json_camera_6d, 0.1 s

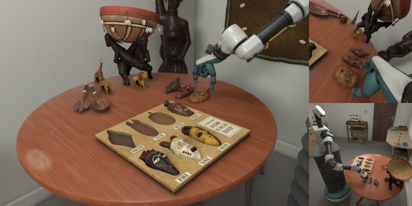R 198 -79 1034, 3 90 44, -64 -32 69, 43, tips 15 7 124, 15 86 125, 7 44 74, -10 40 66, -21 39 60. Base. Camera 436, -4 -90 -42
{"arm": {"position": [0.198, -0.079, 1.034], "rotation": [-0.765, 0.302, -0.569, -0.644, -0.321, 0.694], "gripper": 0.043, "thumb": [0.015, 0.007, 0.124], "index": [0.015, 0.086, 0.125], "middle": [0.007, 0.044, 0.074], "ring": [-0.010, 0.040, 0.066], "little": [-0.021, 0.039, 0.060]}, "base": [0.000, 0.000, 0.000]}

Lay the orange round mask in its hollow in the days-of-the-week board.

{"arm": {"position": [0.199, -0.074, 1.038], "rotation": [-0.765, 0.302, -0.569, -0.644, -0.321, 0.694], "gripper": 0.043, "thumb": [0.015, 0.007, 0.124], "index": [0.015, 0.086, 0.125], "middle": [0.007, 0.044, 0.074], "ring": [-0.010, 0.040, 0.066], "little": [-0.021, 0.039, 0.059]}, "base": [0.000, 0.000, 0.000]}
